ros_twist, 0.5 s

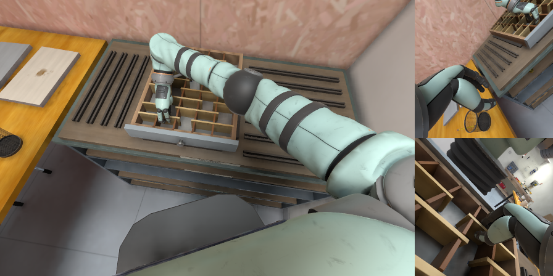R 475 1 67, -12 4 -99, -90 42 12, 3, tips 14 32 104, 19 47 107, 3 47 105. L 403 391 228, 0 -1 -100, -90 43 0, 25, tips 13 -20 104, 18 -58 105, 3 -58 105. Base. Camera 123 -17 587, 42 -15 -89, -27 -96 4

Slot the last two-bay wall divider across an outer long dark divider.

right_twist: {linear: {x: -0.003, y: -0.009, z: 0.076}, angular: {x: 0.00, y: 0.00, z: -0.06}}
right_gripper: {position: 0.024}
right_thumb: {thumb_x: 0.000, thumb_y: -0.026, thumb_z: 0.001}
right_index: {index_x: -0.001, index_y: 0.029, index_z: -0.002}
right_middle: {middle_x: 0.000, middle_y: 0.026, middle_z: 0.000}
left_twist: {linear: {x: 0.000, y: 0.000, z: 0.000}, angular: {x: 0.00, y: 0.00, z: 0.00}}
left_gripper: {position: 0.026}
left_thumb: {thumb_x: 0.000, thumb_y: 0.000, thumb_z: 0.000}
left_index: {index_x: 0.000, index_y: 0.000, index_z: 0.000}
left_middle: {middle_x: 0.000, middle_y: 0.000, middle_z: 0.000}
cmd_vel: {linear: {x: 0.000, y: 0.000}, angular: {z: 0.000}}
